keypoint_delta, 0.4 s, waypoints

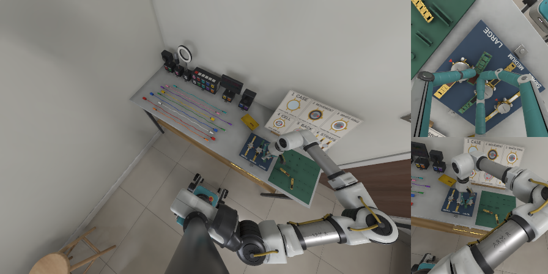R 389 896 215, 0 100 0, -95 0 32, 5, tips 0 -14 198, 5 5 197, -4 5 197. Base. Camera 950, -1 93 36, 100 1 0

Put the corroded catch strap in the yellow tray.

R470501597498499509506499494t500507498i494495498m506494497 B500500500
